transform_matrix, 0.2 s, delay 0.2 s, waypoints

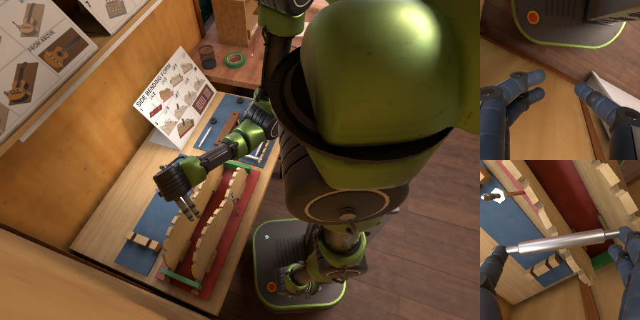R 423 -14 1040, 0 -1 -100, -60 80 -1, 122, tips 0 -70 146, 12 71 146, -12 66 148. L 35 221 661, 0 0 -100, -100 0 0, 34, tips 0 26 146, 12 -25 147, -12 -25 147. Base. Camera 167 391 1846, 6 -56 -83, -99 4 -10
right matrix: -0.798 -0.602 -0.003 0.423 -0.602 0.798 -0.010 -0.014 0.008 -0.006 -1.000 1.040; gripper: 0.122; thumb: 0.000 -0.070 0.146; index: 0.012 0.071 0.146; middle: -0.012 0.066 0.148
left matrix: 0.000 -1.000 -0.003 0.035 -1.000 0.000 0.002 0.221 -0.002 0.003 -1.000 0.661; gripper: 0.034; thumb: 0.000 0.026 0.146; index: 0.012 -0.025 0.147; middle: -0.012 -0.025 0.147
base: 0.000 0.000 0.000

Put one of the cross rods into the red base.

right matrix: -0.592 -0.806 -0.005 0.442 -0.806 0.592 -0.001 0.103 0.004 0.003 -1.000 1.031; gripper: 0.105; thumb: 0.000 -0.067 0.146; index: 0.012 0.065 0.148; middle: -0.012 0.066 0.147
left matrix: 0.000 -1.000 -0.002 0.035 -1.000 0.000 0.005 0.221 -0.005 0.002 -1.000 0.661
